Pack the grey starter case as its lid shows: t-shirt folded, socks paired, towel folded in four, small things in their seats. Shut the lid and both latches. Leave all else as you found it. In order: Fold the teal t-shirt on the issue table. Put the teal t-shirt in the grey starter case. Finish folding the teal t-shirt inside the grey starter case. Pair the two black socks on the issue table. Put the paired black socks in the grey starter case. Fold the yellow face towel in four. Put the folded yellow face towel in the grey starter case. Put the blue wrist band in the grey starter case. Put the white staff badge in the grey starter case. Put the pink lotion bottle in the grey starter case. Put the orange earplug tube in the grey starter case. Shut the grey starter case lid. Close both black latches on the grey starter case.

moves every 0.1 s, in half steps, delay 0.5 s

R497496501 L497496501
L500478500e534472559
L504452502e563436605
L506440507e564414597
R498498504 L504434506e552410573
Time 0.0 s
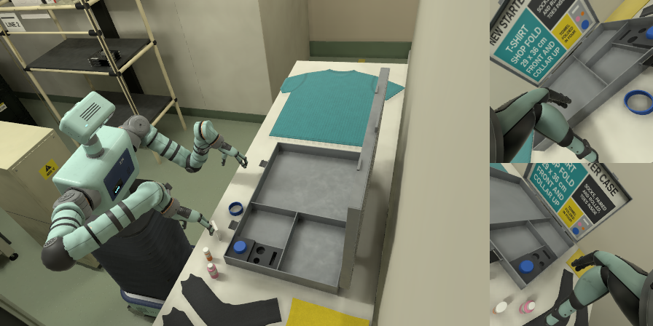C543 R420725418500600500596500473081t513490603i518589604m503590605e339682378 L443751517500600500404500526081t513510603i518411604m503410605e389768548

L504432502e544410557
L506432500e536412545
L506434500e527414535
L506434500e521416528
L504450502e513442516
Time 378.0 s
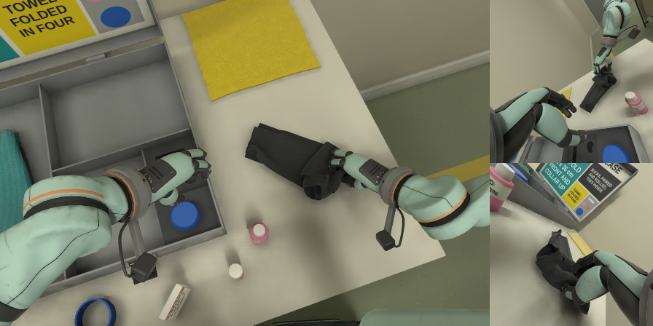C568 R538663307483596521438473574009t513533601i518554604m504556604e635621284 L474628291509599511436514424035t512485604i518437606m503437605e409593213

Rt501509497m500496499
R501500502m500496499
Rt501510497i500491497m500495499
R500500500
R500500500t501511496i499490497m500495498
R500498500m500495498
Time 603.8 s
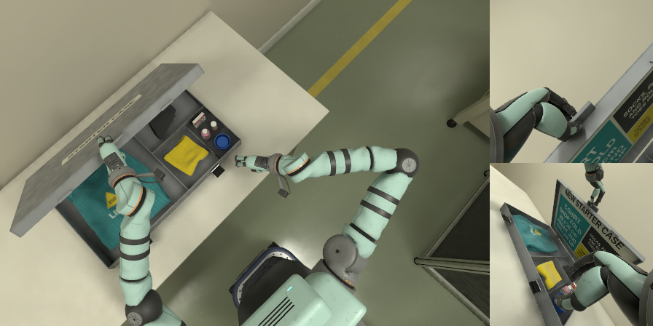C576 R501751312467594510410466528039t513513604i518565605m503565606e610717305 L412703316461575554544566439003t513468603i517453605m503453604e436719211

R494518490504506512500t500496500i500503500m500503500 L522538470504502504500
R494518490504506512500t500498500 L520538472504502504500
R492518492506508512500t500496500i500504500m500504500 L520540472506500504500
R492518492506508512500t500498500i500502500m500502500 L520542472506500504500e490536480
R492518492506508512500t500496500i500504500m500504500 L518542474504500504500
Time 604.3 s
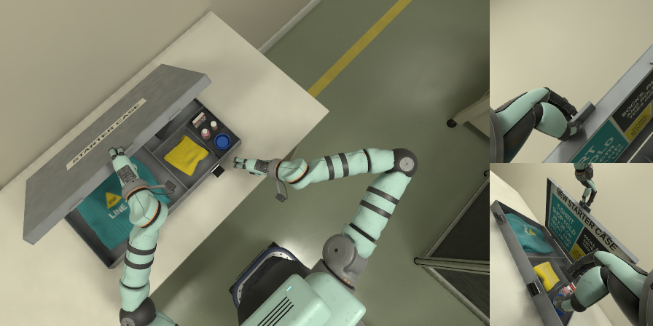C576 R499756311460590515415457532046t512510604i518569605m503569606e610719305 L418710310459570558541571443003t513469604i518452605m503453605e429729205

R494518490506506512500i500502500m500502500 L516542476504500504500
R494518490506506512500t500496500i500504500m500504500 L516544476504500504500
R492518492506508512500m500502500 L514544476504500504500
R490518490506506510500t500496500i500504500m500504500e488572506 L514544478504500504500
R492518490508506510500e492586500 L512546480504500504500e498534484
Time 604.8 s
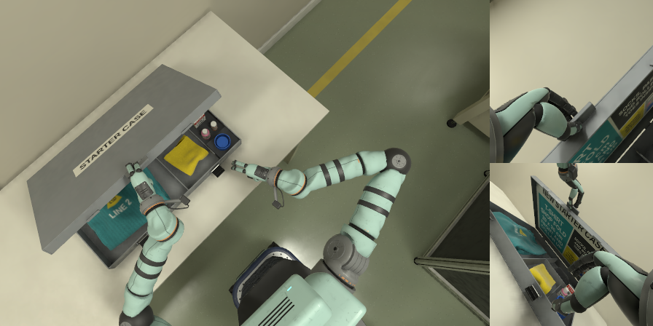C576 R497761310451584522423446535054t512506604i518573605m503573606e608726308 L425721303457565563537576447004t512469604i518453605m503454605e425740199

R494518492508508512500t500496500i500503500m500504500 L512546480504500504500e500532482
R494518492506508512500i500503500 L512546480504500502500e502534482
R492520492506508512500t500497500i500503500m500503500 L510548482504500502500
R490520492508508512500t501497500i500503500m500503500 L508548482504500504500
R490518492508508510500t501497500i500503500m500503500 L508548484504500504500
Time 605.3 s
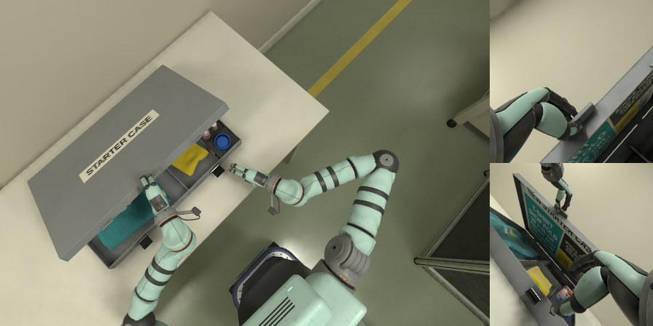C576 R495767309443577530432436536064t512501605i518578605m503577606e606740310 L431732297455560566534580450004t513469604i518453605m503454604e424751195

R492518492508508510500t500497500m500503500 L506550486504500504500
R492520492508506510500t500497500i499502500m500503500 L506550486504500502500e504528482
R492518492508506510500i499502500m500503500 L504548488504500502500t498486495i500504499m500501500e504522484
R494514492506506508500t500498500 L500538490502500502500
R496508492504504506500 L498526494
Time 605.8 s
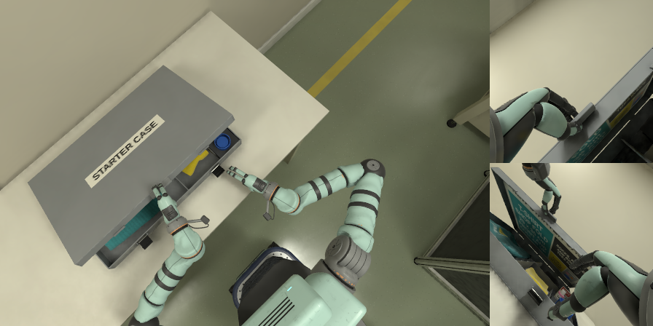C576 R493772307438568539443426536074t512496604i518583605m503582606e604759308 L435745293454556569531583454004t513470604i518453605m503454604e424761190

L496514496
R498500498
hold
hold
hold
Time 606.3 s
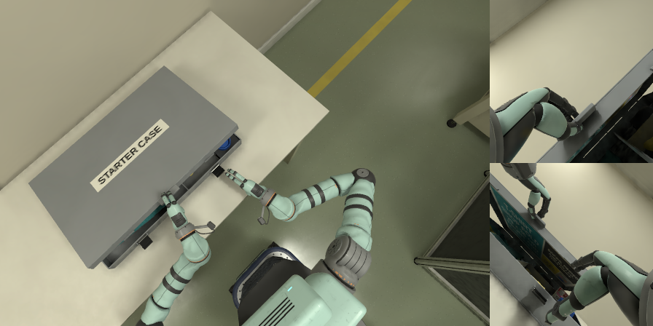C576 R491777306435559548452419534081t513492604i517586605m503587606e601773303 L439758289453552571529585457004t513471604i518454605m503454604e426770185

hold
R498496498
R496496498 Lt498484494i500503499
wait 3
L494504498502500502500
L496512496
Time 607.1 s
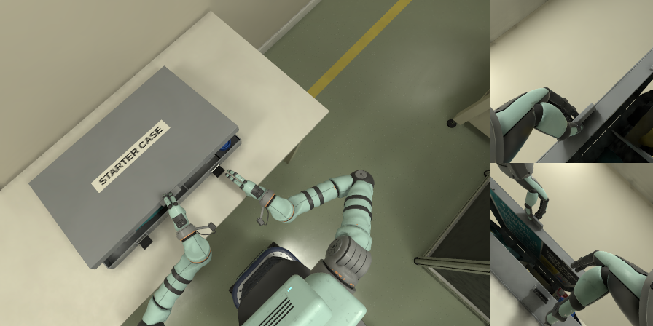C576 R491778306434558549454418534081t513491604i517585605m503587606e601774303 L439760289453552571529585457004t513471604i518454605m503454604e427771185

L496520496502498502500
L496524496504498504500
L498526494504500504500
L498528494504500504500e502510492
L496528496504500504500e502508494
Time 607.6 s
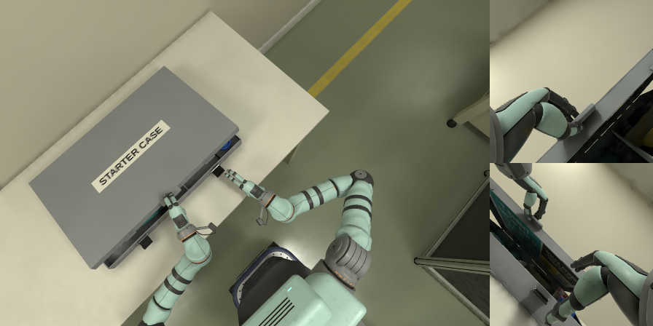C576 R491778306434558549453418534081t513491604i517585605m503587606e600774303 L439761289453551572528586457004t513471604i518454605m503454604e427771184

L496528496504500504500e506512494
L496526496504498502500e508512494
L496528496504498502500
L496528496504500504500
L494528496504500504500
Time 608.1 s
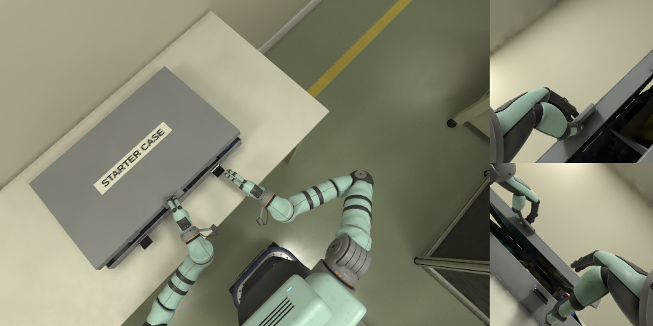C576 R491778306434558549453418534081t513491604i517585605m503587606e600774303 L440768288451547574526588461005t513471604i518454605m503454604e428775182

L494528498504500502500
L494526498504500502500t499484493i499502499m500501500
L494520498
L494514498500498502500
hold
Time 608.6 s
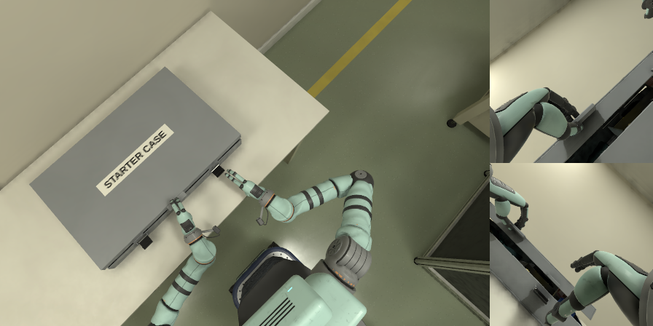C576 R491778306434558549453418534081t513491604i517585605m503587606e600774303 L441776287450542576523591465005t513471604i518454605m503454604e431780180

L492502500500500500500
hold
hold
hold
L492500500
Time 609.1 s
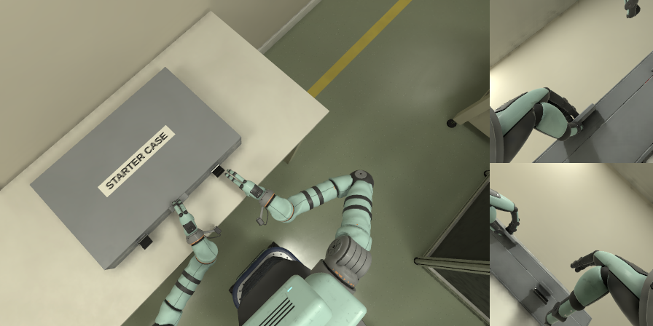C576 R491778306434558549454418534081t513491604i517585605m503587606e600774303 L442782286449539577521592468005t513470604i518453604m503452604e433783179

Lt499488496
R498498498 Lt500496499i500501500m500501500
L492500498t500501500i500499500m500499500
R498498498 L494500498t500501500i500498500m500498500
R496498498500500502500 L498498496t499499500i500501500m499500500
Lt499500500i500501500m500499500
R500498498 L502496496t500503500i500498500m500498500e496496504
R498498500502500500500 L506496492t500507500i500493500m501493501e496496502
R496498500t500501500 L508496488t500503500i500496500m500497501
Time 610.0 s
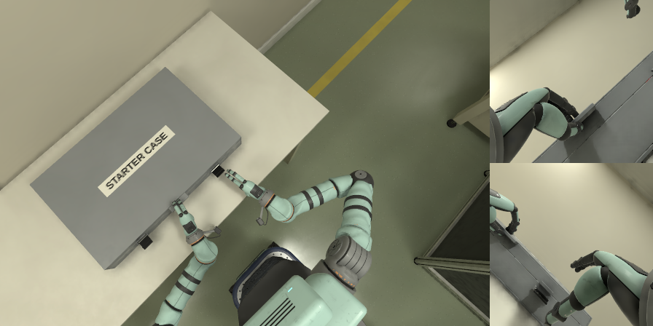C576 R491778306434558549453418534081t513491604i517585605m503587606e600774303 L441782286449539577521592468007t514471604i518452605m503452604e433783179

R494500500502502502500 L512496482t500507500i500493500m500493500
R494502502 L516494476t500502500i500497500m500497500
R494502502502500502500 L514496472t500506500i500493500m500493500
R492502502502500504500i500501500m500499500 L510498472t500502500i500498500m500498500
R490502502 L504496476t500507500i500494500m500494500
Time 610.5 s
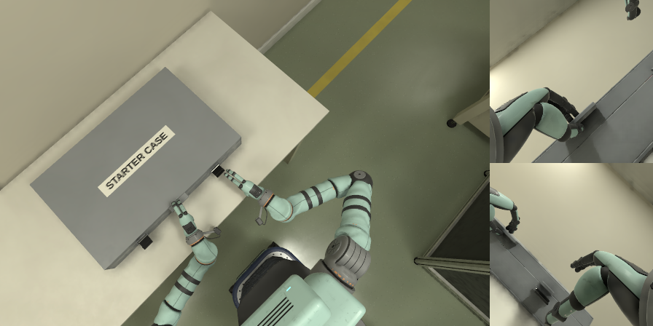C576 R490779306434557549454418534081t513491604i517585605m503587606e600775302 L442782285449539577522592467014t513474604i518448605m503448605e432783179

R492502504502500502500t500501501 L496496478t500503500i500498500m500498500
R492502504 L486498476t500507500i500494500m500494500
R492504502502502502500i500499500 L480498474500498500500t500502500i500498500m500498500e486488476
R492502500502502502500 L476498468t500506500i500494500m500494500e484486472
R492502502502500502500m500499500 L474500464498498498500t500502500i500498500m500498500e486488466
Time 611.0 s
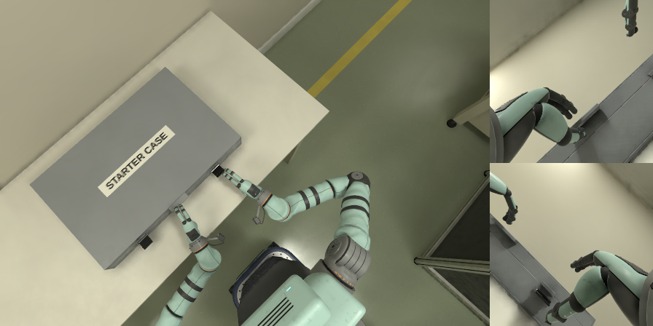C576 R488780307433555550456416533081t513492604i517586605m503587606e598777302 L445782279449539577522592467028t513481604i518440605m503440605e432785174

R492502504502500502500 L470500462498496498500t500506500i500494500m500494500e486490462
R492502504502500502500 L468498460t500502500i500498500m500498500e488486460
R492502504502502504500 L468502458498496500500t500507500i500494500m500494500e488484456
R490502502502502504500t500501500i500499500m500499500 L468502458498496498500t500502500i500498500m500498500e490484458
R490504502502500502500 L468502460498496498500t500507500i500494500m500494500e490484460
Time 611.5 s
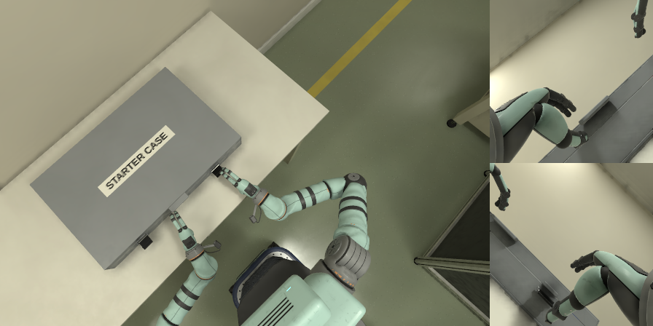C576 R485781309432553552458415532080t513493604i517585605m503586606e596779301 L441782273449539576522592467040t513487604i518434605m503434605e429783167

R490506506502500502500t500501500 L466502462t500502500i500498500m500498500e492484462
R488506506504500504500 L464502464500496500500t500506500i500494500m500494500e494482464
R486506506504502504500t500501500i500499500m500499500 L462506468500494500500t500502500i499498500m500498500e496482468
R486506506504502504500 L456508472498494500500t500507500i499494500m500494500e496482472
R486508508502500504500m500499500 L454508472498494498500t500502500i500498500m500498500e494484476
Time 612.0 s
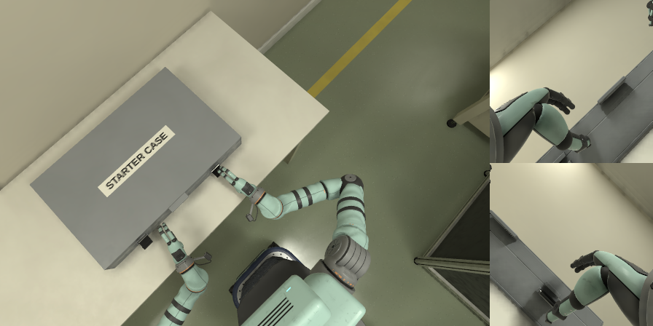C576 R482783310431550553461413531079t513494604i517585605m503585606e594781300 L432783262447542574524591466053t512494604i518428605m503428605e426779155

R488506508502500504500 L464506478500494498500t500505500i500495500m500495500e496488482
R492502504 L476504486500496500500
L488500492
R502498500
R502498500
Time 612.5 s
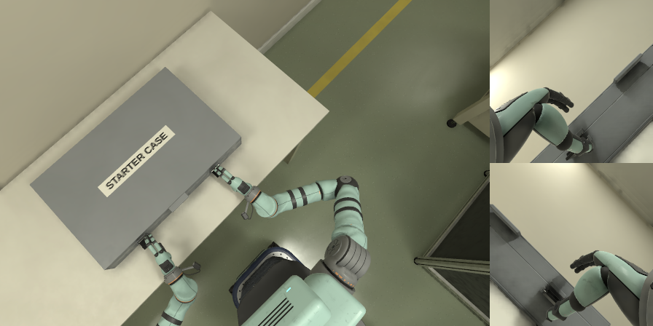C576 R479785312430546555464411528076t513495604i517583605m503584606e590784299 L421785253445543571526590466065t512500604i518422605m503422605e424774145

hold
hold
hold
L500496502
R504496500
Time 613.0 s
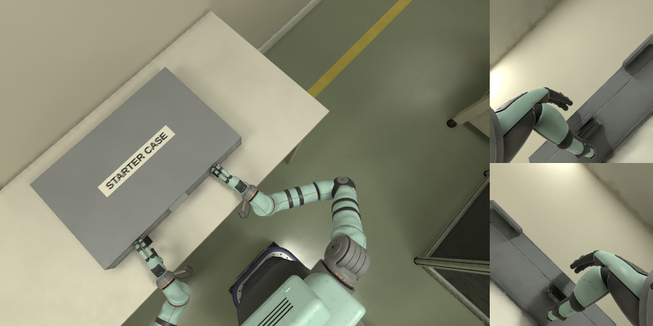C576 R476787314430544555465410527075t513495604i517583605m503584606e589785299 L415787249443544570528590466075t512505604i518417605m503417605e423772142

L502496502
L502496500
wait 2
R498498502 L498496502
R494496506 L494496506
R492496510 L490496510
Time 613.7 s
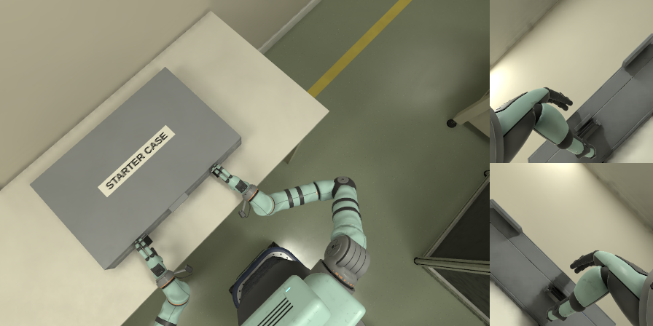C576 R477787314430544555465410527075t513495604i517583605m503584606e589785299 L414787250443544569528590466075t512505604i518417605m503417605e423772142

R490494512e486494508 L488494512
R490490512e484492510 L488492512
R490488510e486494508 L490488510
R494482506e490494506 L494480506
R498478502e492492506 L498476502
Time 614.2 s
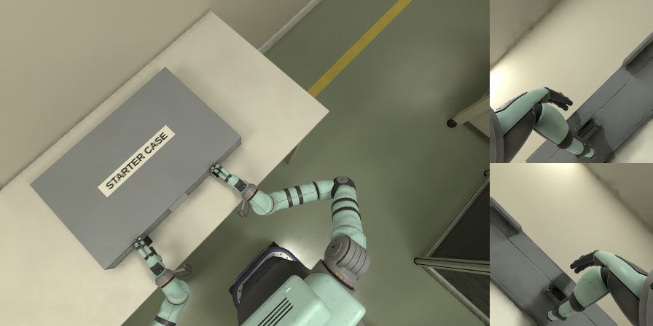C576 R476787315430544555465410527075t513495604i517583605m503584606e588785299 L413787251443544569528590466075t512505604i518417605m503417605e423772143

R500476502e494492506 L500476500
R498476502e492492506 L498478502
R498476502e492492508 L496478502t501499500
R496476504t500501500e490492508 L496476504
R494480506e488492508 L496478506
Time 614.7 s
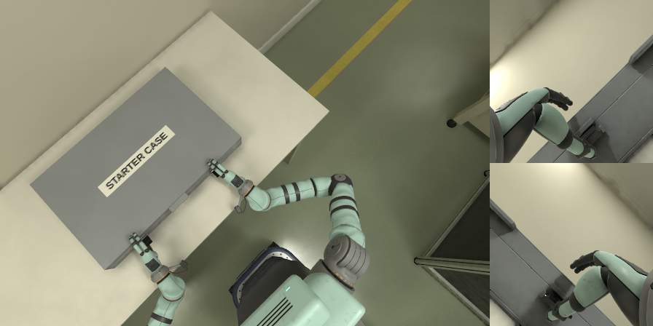C576 R473784318430544555465410527076t513495604i517583605m503584606e586783301 L410784254443544569528590466076t512505604i518417605m503417605e422770145

R492482506e488492506 L494480506t500498501
R494486506t499502501e488496504 L492486506
R496490506e492498504 L494492506
Rt500501500e494498502 L498496502
L500496500t500499500
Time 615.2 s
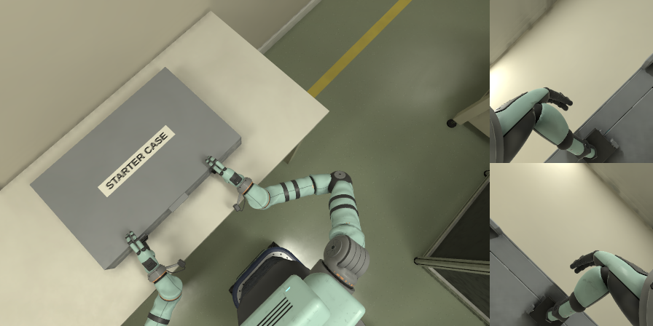C576 R472778319430544555465410528076t513495604i517583605m503584606e584781303 L409778255443544569528590466076t513505604i518417605m503417605e421768145

hold
Rt500499500
Lt500498500
R500496500 L500496500
R498496502 L498496502t499497500
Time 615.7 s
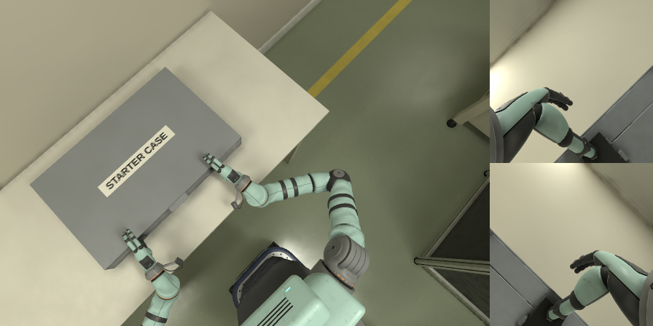C576 R470776321430544555465410527074t512496605i517583605m503584606e583780305 L408776257443544569528590466076t513506605i518417605m503417605e420766147

R498496502 L496498504
R496498502 L496498504
R496498504t500501500 L496498504t499495501
Rt500502500 L494498506
Lt499494502
Rt500503501 Lt499493502
Rt500504501 Lt499492502
